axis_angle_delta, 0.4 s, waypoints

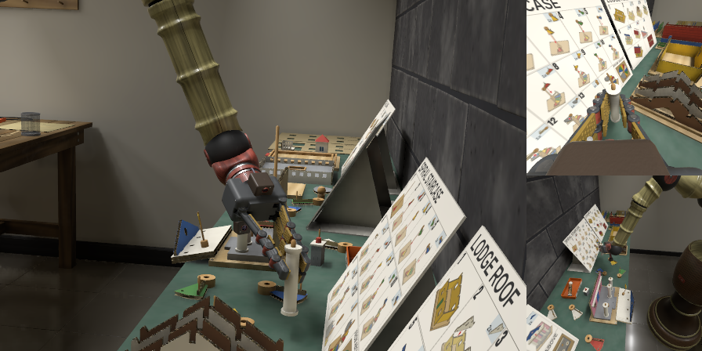R 687 -396 115, 22 -84 -50, -97 -25 -1, 19. Camera 420 -1356 441, 22 96 -19, 98 -21 4

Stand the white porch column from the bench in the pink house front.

position: -2.0 14.5 4.3; rotation: -0.01 0.03 1.00 16.5; gripper: 1.4
